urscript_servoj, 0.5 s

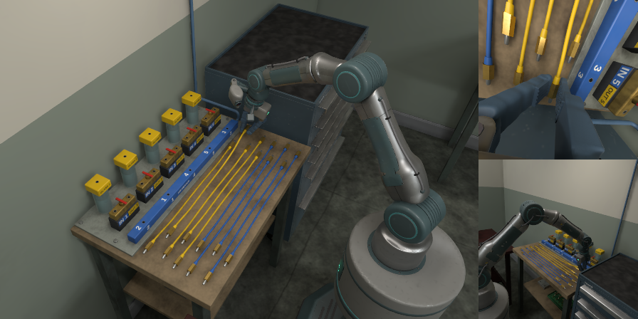R joints 21 35 88 5 44 66, 654 -224 47, 23 -3 -97, 97 1 23, 12. Torso joints 27. Base. Camera 175 866 1051, 30 -65 -70, -90 -44 3
servoj([0.3644, 0.6150, 1.5293, 0.0828, 0.7649, 1.1489])
rq_move(220)
set_torso([0.027])
set_base([0.000, 0.000, 0.0000])

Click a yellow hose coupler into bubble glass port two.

servoj([0.1771, 0.5254, 1.5119, -0.2475, 0.8130, 0.9096])
rq_move(236)
set_base([0.000, 0.000, -0.0001])
